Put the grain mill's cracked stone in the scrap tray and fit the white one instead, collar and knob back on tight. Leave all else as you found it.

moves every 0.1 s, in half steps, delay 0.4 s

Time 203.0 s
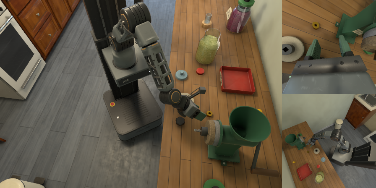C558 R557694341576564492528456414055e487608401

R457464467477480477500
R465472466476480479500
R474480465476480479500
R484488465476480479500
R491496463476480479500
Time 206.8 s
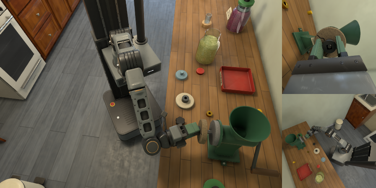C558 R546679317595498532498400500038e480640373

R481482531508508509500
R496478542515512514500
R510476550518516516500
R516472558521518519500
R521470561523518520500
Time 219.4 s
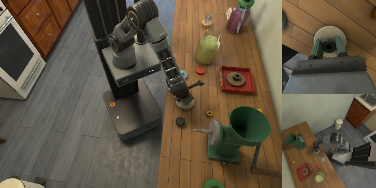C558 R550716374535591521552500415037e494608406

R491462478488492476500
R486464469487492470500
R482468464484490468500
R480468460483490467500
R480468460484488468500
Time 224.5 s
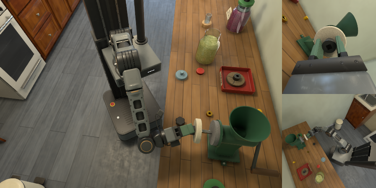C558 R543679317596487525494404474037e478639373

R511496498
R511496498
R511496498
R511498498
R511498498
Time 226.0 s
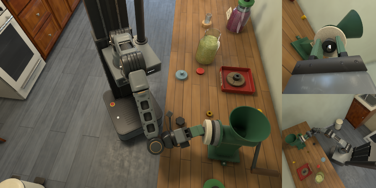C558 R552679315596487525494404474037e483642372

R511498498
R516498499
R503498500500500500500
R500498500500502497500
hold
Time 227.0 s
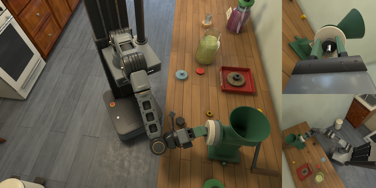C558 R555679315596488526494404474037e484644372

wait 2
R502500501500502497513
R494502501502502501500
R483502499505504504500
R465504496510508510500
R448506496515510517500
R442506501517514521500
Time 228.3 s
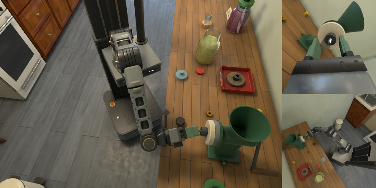C558 R545680315599496516502407464055e479635375

R495512536523518525500
R505514536523516525500
R517516533523516525500
R525520529522516527500
R534522528522518527500
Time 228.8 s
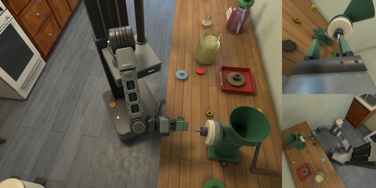C558 R536682323599517501514418444055e474618385

R542524527523518525500
R546524525523518525500
R546526525522516527500
R545524527522516527500
R545524527523518525500
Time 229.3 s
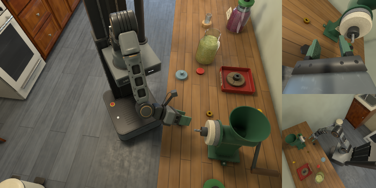C558 R541687332591540492521437425055e477609395

R545526527523518525500
R545526527523518525500
R545524527523518525500
R545524527523518525500
R544524528523518525500
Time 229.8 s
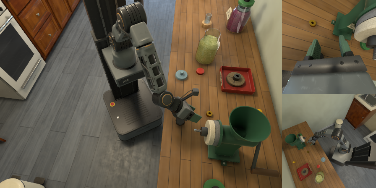C558 R553693339577563490521460411055e484607401

R541522529522516524500
R536520525519516522500
R529518522517514518500
R521516519513510513500
R515512517508506509500
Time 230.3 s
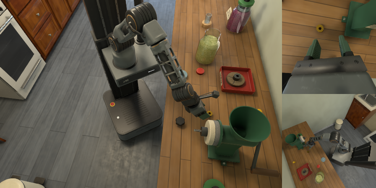C558 R566700346559581494512484402055e494610403

R510508513505504506500
R507506508
hold
hold
R500500500
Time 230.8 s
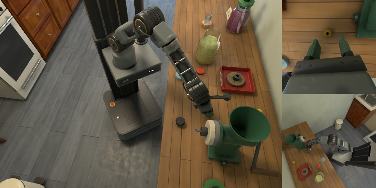C558 R573705352546589500503498400055e501614403

hold
R500502500
R504506501
R509514502
R516528502
R520538500502500501490
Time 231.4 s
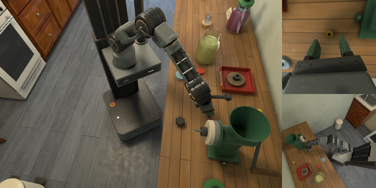C558 R574706353544590500502499400055e501615403

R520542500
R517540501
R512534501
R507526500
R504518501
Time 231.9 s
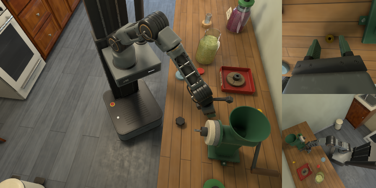C558 R577712353544590501502500400055e505619401

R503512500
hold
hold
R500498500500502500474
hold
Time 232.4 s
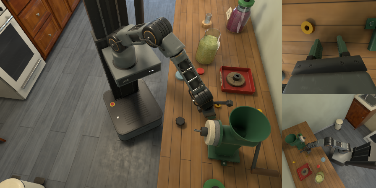C558 R580720353544590501502500400045e508624399

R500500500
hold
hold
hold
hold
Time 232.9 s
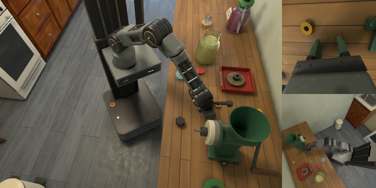C558 R580720353544590501502500400044e509625399

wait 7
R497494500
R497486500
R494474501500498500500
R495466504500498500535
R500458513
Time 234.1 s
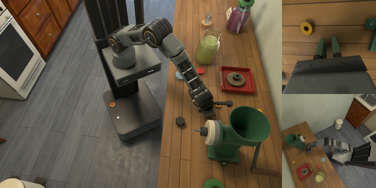C558 R580720353544590501501500400019e509625399

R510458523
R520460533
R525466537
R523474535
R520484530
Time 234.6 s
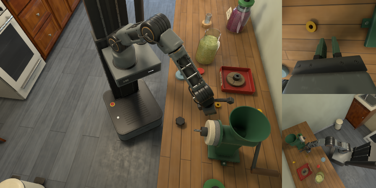C558 R579713354544590501502500400022e506620401

R516496522
R511502516
R507504510
R504504505
hold
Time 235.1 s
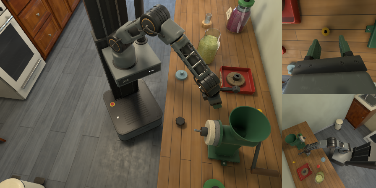C558 R585705363544590501502500400054e506616407

R502502501
hold
hold
R503506500
R507514500
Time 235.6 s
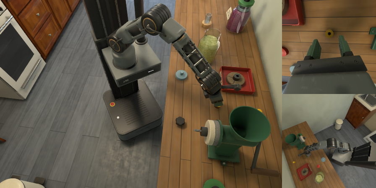C558 R587706366544590501502500400054e507616408

R517528501
R523536500500500497491
R522542501
R518540499
R513534500
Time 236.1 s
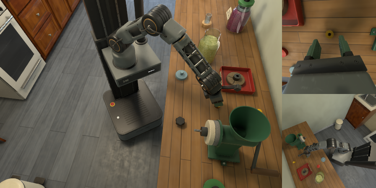C558 R587707366544590501502500400054e508617408

R508528499
R504520501
R502512501
hold
hold
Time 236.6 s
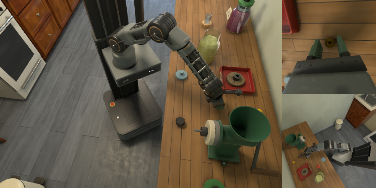C558 R593717366545589501502500400045e514624405

hold
R501500498500500500474
hold
R500502500
hold
hold
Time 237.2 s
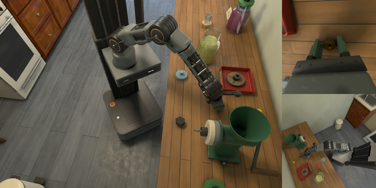C558 R593720366545589501502500400045e515626405

hold
hold
hold
hold
hold
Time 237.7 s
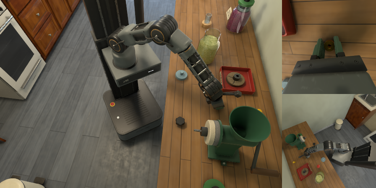C558 R593720366545589501502500400029e515626405

R500494500497498498500
R501488498495498494500
R501478498494494485500
R498470496490492480500
R484460488487490477500
R466454482487488477500
R446450472486488479500
R431446465486488479500
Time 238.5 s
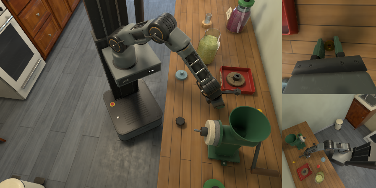C558 R594717366552586499505496400029e514624405

R424444462487486480500
R422442461486484482500
R422442461486486482500
R421442462486486482500
R422446461487486480500
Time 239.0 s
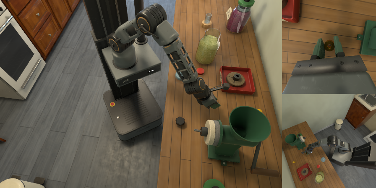C558 R581704359568573495513481403029e502614406

R426448461487486480500
R435454460486488479500
R441460462485488476500
R451468462487488475500
R460476464488488473500
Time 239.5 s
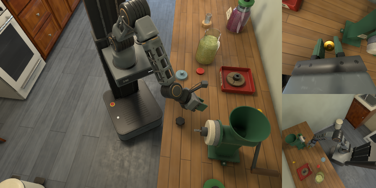C558 R560689348580560496521466408029e487606405

R468486466487488470500
R475490466487490467500
R480494467487490467500
R481496468487490467500
R481498468487490465500
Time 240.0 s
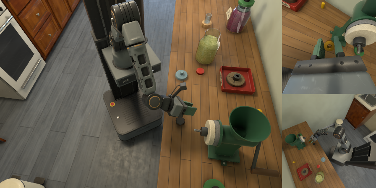C558 R546680339592540500521450416029e478606400

R481498468487490465500
R480498467487490467500
R481498468487490467500
R481498468488490466500
R481498468488490466500
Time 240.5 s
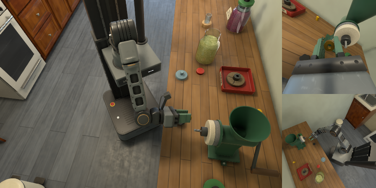C558 R541679330599510506511435425029e476615388

R485498473489492472500
R491498478491494476500
R503498482493496482500
R511500486494496488500
R519498492498498493500
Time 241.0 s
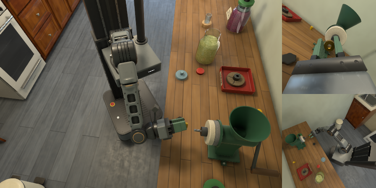C558 R535678321597481516497426433029e475630376

R521498496
R517498498
R510500497
R504500498
hold
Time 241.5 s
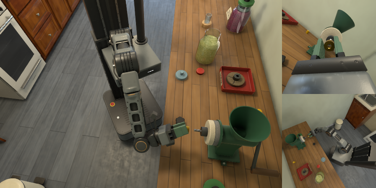C558 R538678318593470521490424436029e477640372

hold
hold
R504498501
R510498500
R511498498500502500500
R511500498
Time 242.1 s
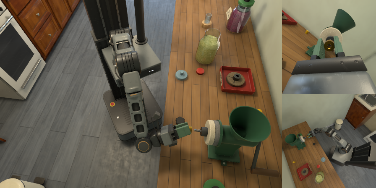C558 R540678317593470520489424436029e478641372

R511500498
R511500498
R511500498
R511498498
R512498497
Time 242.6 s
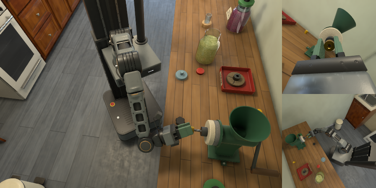C558 R542678317593470520489424436029e479641372

R512498497
R511500498
R510500500
R511500498
R511498498
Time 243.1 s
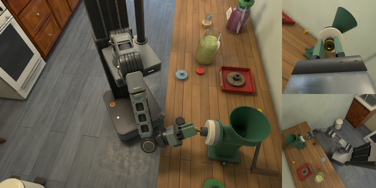C558 R545678316593470520489424436029e480642372

R511500498
R511500498
R511500498
R511500498
R500500500
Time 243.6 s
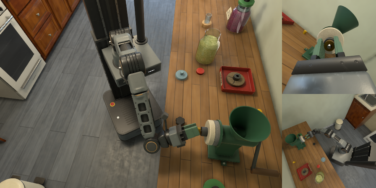C558 R548678316593470520489424436029e482643372

hold
hold
hold
hold
hold
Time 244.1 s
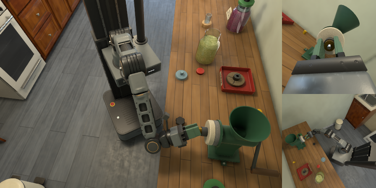C558 R549678316593470520489424436029e483644372

R500500500500500500510
R500500500499500502506
hold
R498498499500500500500
hold
R500500500
R497502500499500502511
R493502500498500503500
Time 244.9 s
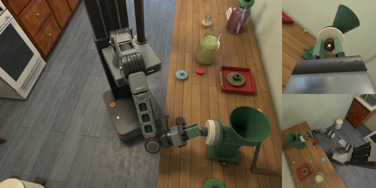C558 R549678316594471520490423437033e483643372

R480504500497500508500
R469508501493500515500
R462510504490502520530
R462512506486502522500
R467514513485502526500
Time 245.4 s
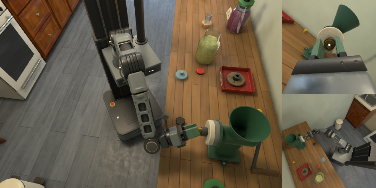C558 R548678316594473520491422438035e482643372

R471516518484502531500
R476518522483502532500
R480520523482502534500
R485520523482502534500
R489520524482502534500
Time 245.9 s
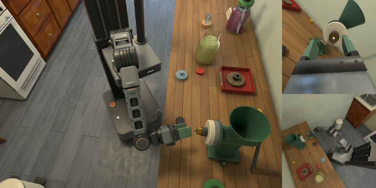C558 R539681318598494520506416446070e476635374

R493522522482502534500
R497524523482502534500
R500524523482502534500
R505526524482502534500
R506526522482502534500
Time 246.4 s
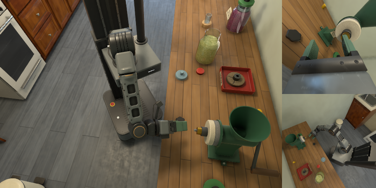C558 R534687324595527516531414461070e474623381

R506526522482502537500
R506524522483502535500
R506524522482502534500
R505524524482502534500
R503524522482502534500
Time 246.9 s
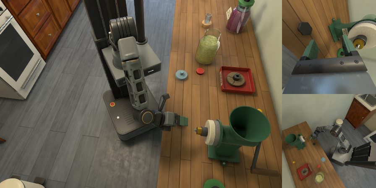C558 R535694330582557506557422474070e476614390

R503524522483502535500
R504524521485502533500
R503520520485502526500
R501518518489502522500
R501514516491502518500
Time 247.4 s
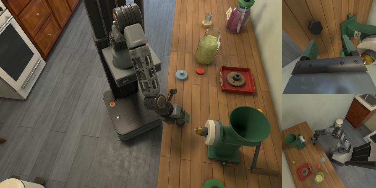C558 R536700336560580493578440484070e480607398

R501512516493502512500
R499508512495500506500
R498506509499500504500
R499504504500500503500
R499502502499500502500
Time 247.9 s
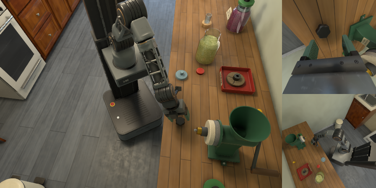C558 R537705341541589482589457489070e484605404

hold
hold
hold
R501504498502500504500
R503508500506500509500
